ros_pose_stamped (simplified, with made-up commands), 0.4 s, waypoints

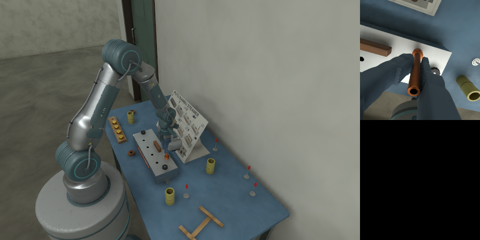R 448 124 150, 0 0 -100, 0 -100 0, 13. Base. Camera 87 -681 1009, 38 70 -60, 88 -47 1
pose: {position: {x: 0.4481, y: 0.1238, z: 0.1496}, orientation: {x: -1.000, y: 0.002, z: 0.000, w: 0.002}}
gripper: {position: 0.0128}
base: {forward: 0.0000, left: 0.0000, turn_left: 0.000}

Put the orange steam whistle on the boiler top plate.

pose: {position: {x: 0.4480, y: 0.1241, z: 0.1472}, orientation: {x: -1.000, y: 0.002, z: 0.000, w: 0.002}}
gripper: {position: 0.0004}
